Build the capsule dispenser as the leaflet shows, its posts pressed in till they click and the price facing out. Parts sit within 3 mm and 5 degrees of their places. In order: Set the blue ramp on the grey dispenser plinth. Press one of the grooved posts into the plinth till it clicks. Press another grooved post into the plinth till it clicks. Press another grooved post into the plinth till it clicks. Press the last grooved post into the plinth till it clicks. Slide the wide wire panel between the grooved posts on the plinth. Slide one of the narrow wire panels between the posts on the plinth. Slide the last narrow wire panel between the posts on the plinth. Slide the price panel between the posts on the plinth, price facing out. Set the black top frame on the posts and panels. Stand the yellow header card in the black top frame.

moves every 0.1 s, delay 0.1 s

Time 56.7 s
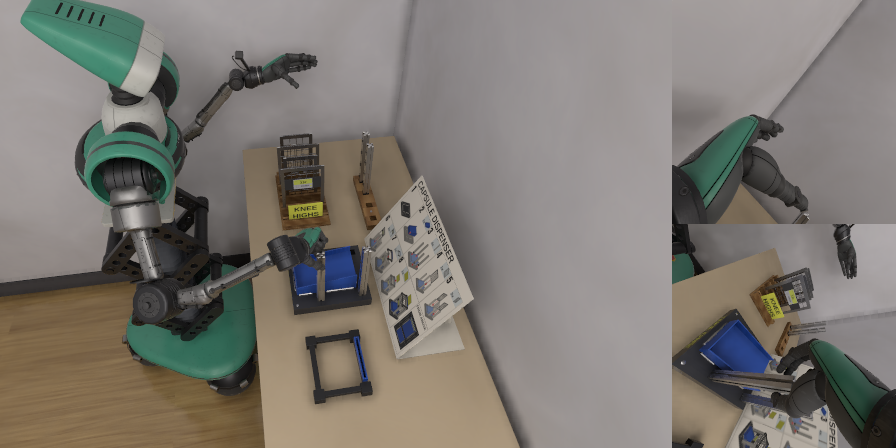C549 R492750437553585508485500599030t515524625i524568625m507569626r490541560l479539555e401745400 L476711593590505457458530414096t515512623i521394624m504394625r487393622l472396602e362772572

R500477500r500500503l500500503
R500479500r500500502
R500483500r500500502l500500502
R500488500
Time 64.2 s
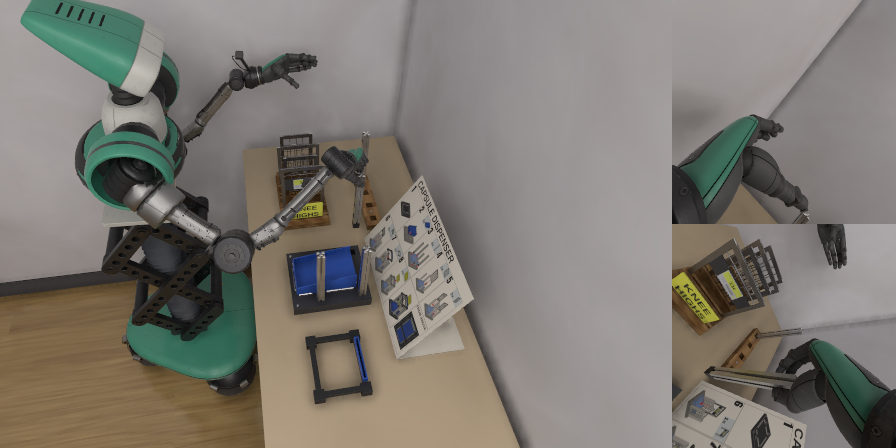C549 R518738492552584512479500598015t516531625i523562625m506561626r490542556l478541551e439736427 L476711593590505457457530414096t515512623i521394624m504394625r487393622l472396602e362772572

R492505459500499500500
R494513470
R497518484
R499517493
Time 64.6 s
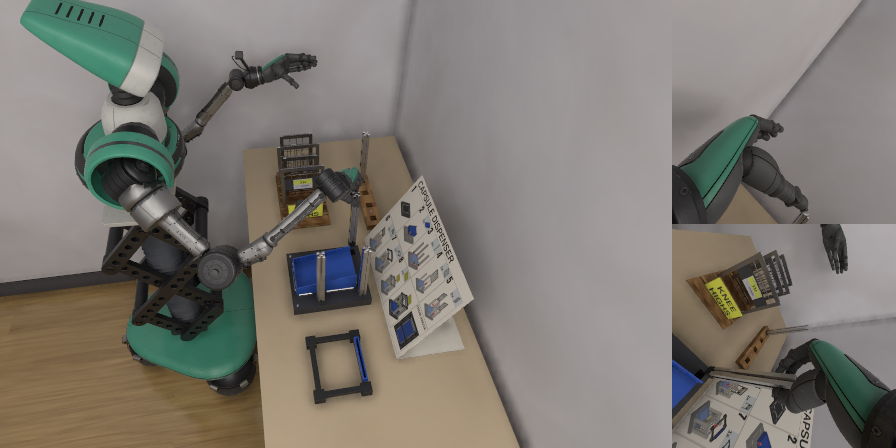C549 R516742478552584513478499598015t515531625i523562625m506561626r490542556l478541551e433738419 L476711593590505457458530414096t515512623i521394624m504394625r487393622l472396602e362772572

R500511499t499514496m499491496r500501499
hold
hold
hold
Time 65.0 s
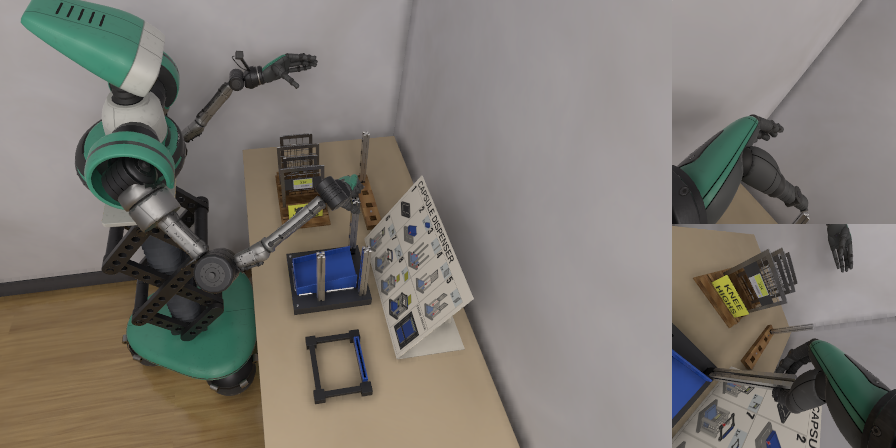C549 R516745478552584512478499598015t515531625i523562625m506561626r490543556l478541551e432739419 L476711593590505457458530414096t515512623i521394624m504394625r487393622l472396602e362772572

R499500500500499500500
hold
hold
R500500500500499500500
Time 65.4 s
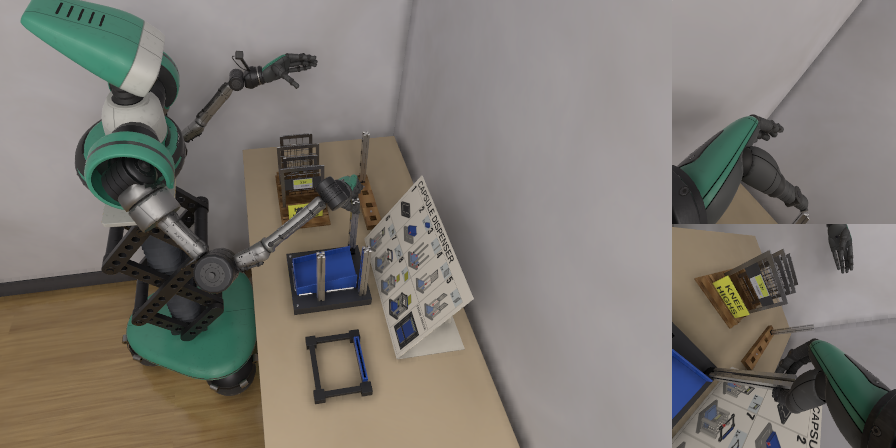C549 R515745478552584513477499597015t515531625i523562625m506561626r490543556l478541551e432739419 L476711593590505457458530414096t515512623i521394624m504394625r487393622l472396602e362772572

hold
R499500500500499500500
Rt499513496m500490495
R500502500
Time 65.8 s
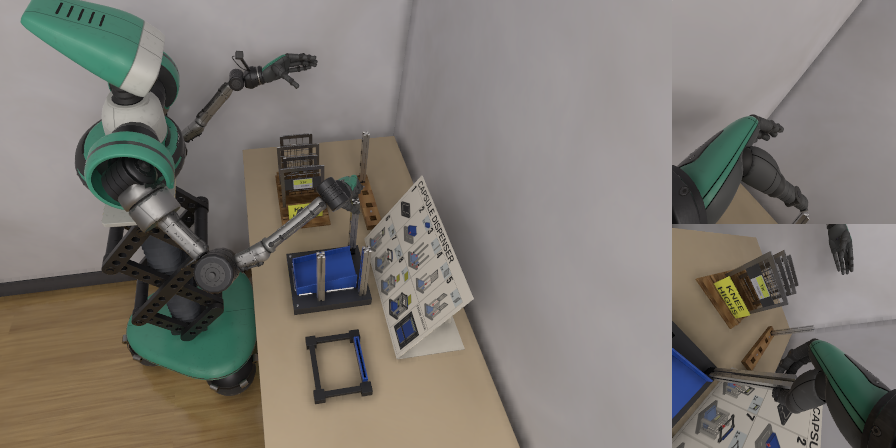C549 R515745478552584514476499597015t515531625i523562625m506561626r490543556l478541551e432740419 L476711593590505457458530414096t515512623i521394624m504394625r487393622l472396602e362772572

R500504500
R500505500
R500505500
R500506500
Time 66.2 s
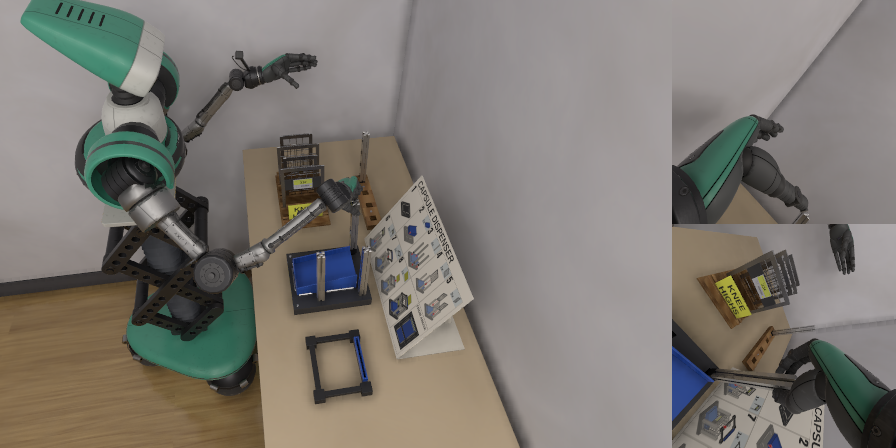C549 R515747478552584514476499597015t514530625i523561625m506560625r490543556l478541551e431740419 L476711593590505457458530414096t515512623i521394624m504394625r487393622l472396602e362772572

R500499500
Rt501514496i500497499
hold
hold
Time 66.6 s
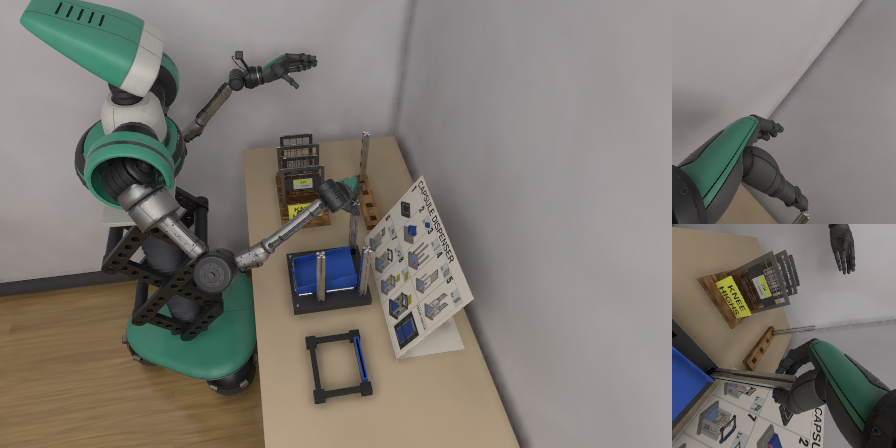C549 R516747478552584513476499597015t514530625i523561625m506560625r490543556l478541551e431740419 L476712593590505457458530414096t515512623i521394624m504394625r487393622l472396602e362772572

hold
hold
R499496500
R500493500
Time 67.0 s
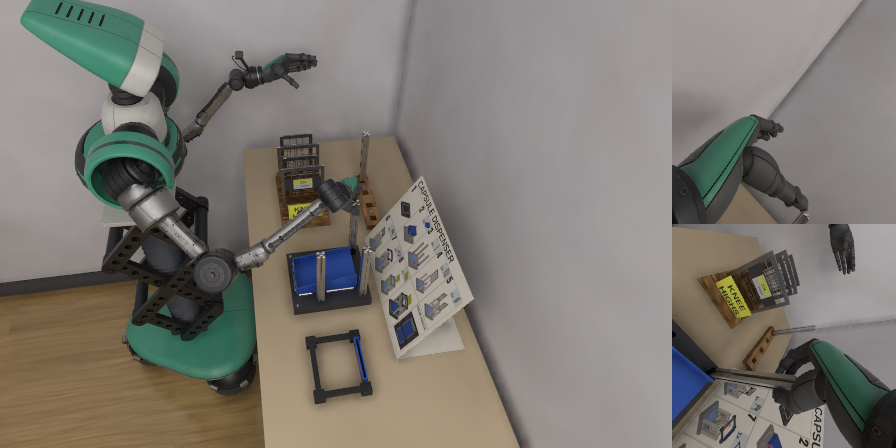C549 R515746478552584513476499597015t514530625i524561625m506560625r490543556l478541551e431740419 L476711593590505457458530414096t515512623i521394624m504394625r487393622l472396602e362772572

hold
hold
R499499500
hold
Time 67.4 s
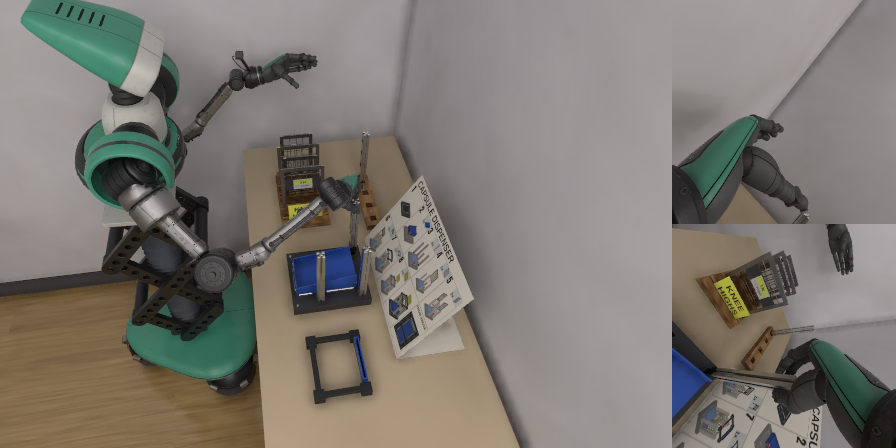C549 R515745478552584514476499597015t514530625i524561625m506560625r490543556l478541551e432739419 L476711593590505457458530414096t515512623i521394624m504394625r487393622l472396602e362772572

hold
hold
hold
hold
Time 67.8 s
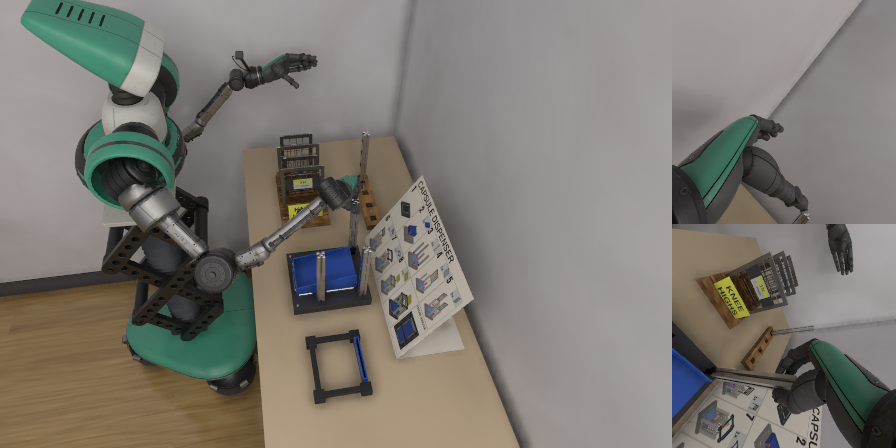C549 R515745478552584514476499597015t514530625i524561625m506560625r490543556l478541551e432739419 L476711593590505457458530414096t515512623i521394624m504394625r487393622l472396602e362772572

R500500499
R500500498500501500500
R500500498500502500500
R499500498500502500500
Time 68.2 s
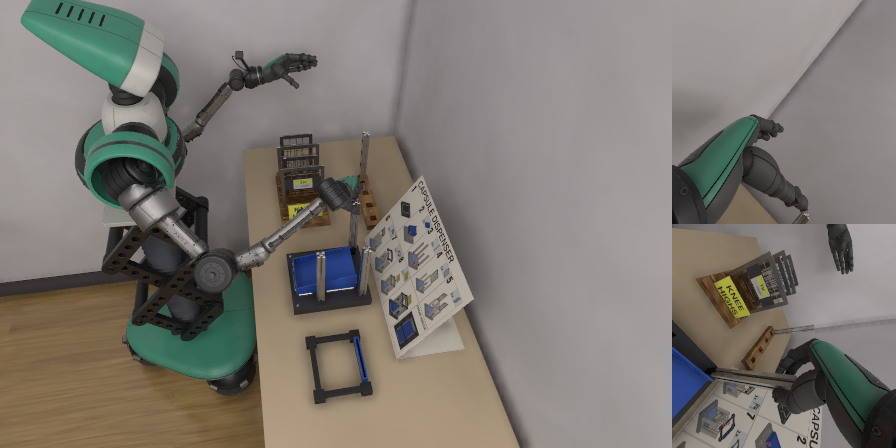C549 R516745478552584513477499597015t514530625i524561625m506560625r490543556l478541551e432739418 L476711593590505457458530414096t515512623i521394624m504394625r487393622l472396602e362772572

R499500498500502500500
R500501498
R500502499
R500504500
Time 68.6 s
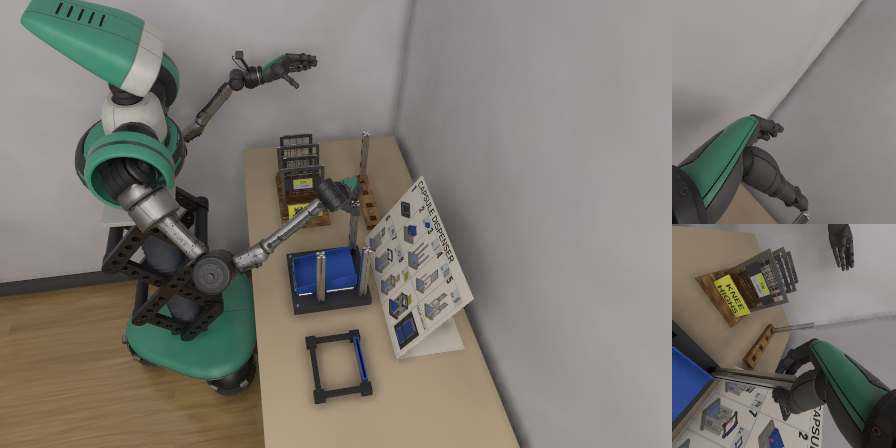C549 R515746477552585512479499598015t514530625i524561625m506560625r490543556l478541551e431740418 L476711593590505457458530414096t515512623i521394624m504394625r487393622l472396602e362772572

R500505501
R500505501
R499505500t501514496
R499504500
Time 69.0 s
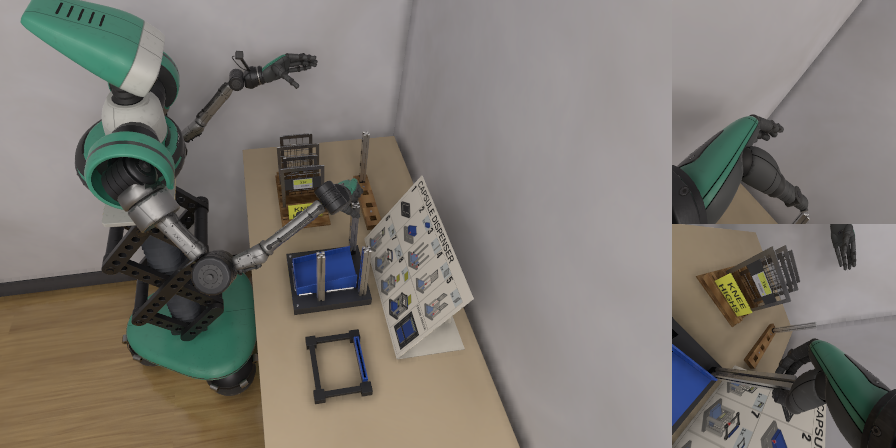C549 R516748477552584512479499598015t515530625i524561625m506560625r490543556l478541551e430741418 L476711593590505457458530414096t515512623i521394624m504394625r487393622l472396602e362772572

hold
R500500500
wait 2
R500501502499501500500
R500503505497502500500
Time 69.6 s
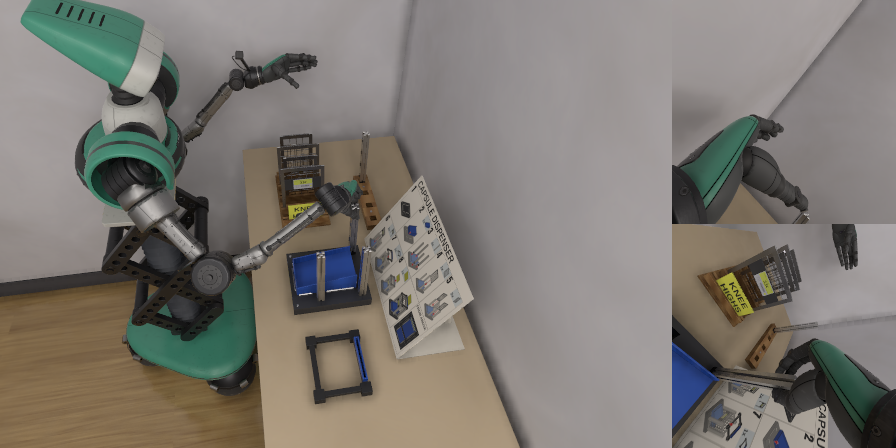C549 R516749477552584512479500598015t515530625i524562625m506560625r490543556l478541551e430741418 L476711593590505457458530414096t515512623i521394624m504394625r487393622l472396602e362772572

R500505507496502501500
R500506506497502501500
R501509503
R500513501
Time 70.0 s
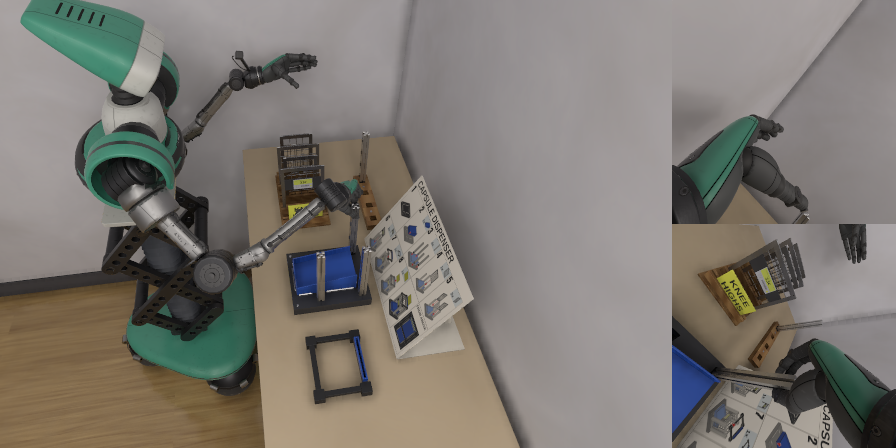C549 R516752479552585506482504598015t515530625i524562625m506560625r490543556l478541551e431741419 L476711593590505457458530414096t515512623i521394624m504394625r487393622l472396602e362772572

R500514500
R499516500
R500517500
R501516500t504515496
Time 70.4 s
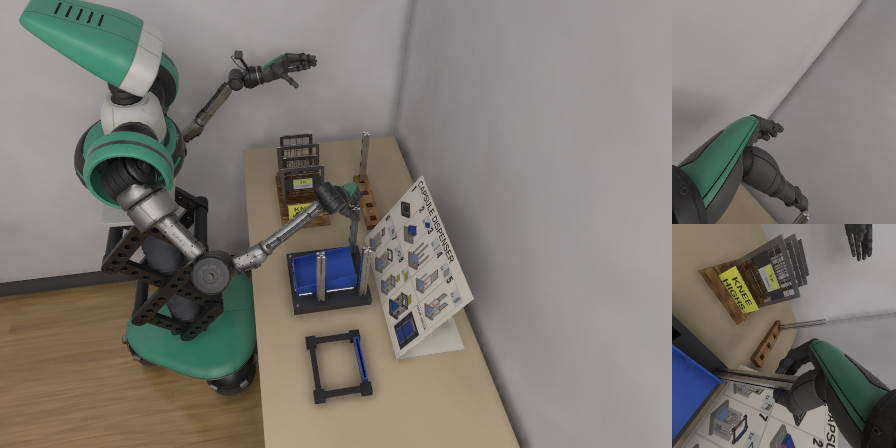C549 R516755480553585507482504598015t512530624i523561625m506560624r490543556l478541551e429743419 L476711593590505457458530414096t515512623i521394624m504394625r487393622l472396602e362772572

R501515499
R500514499
R501514499i499496499m500494499
hold
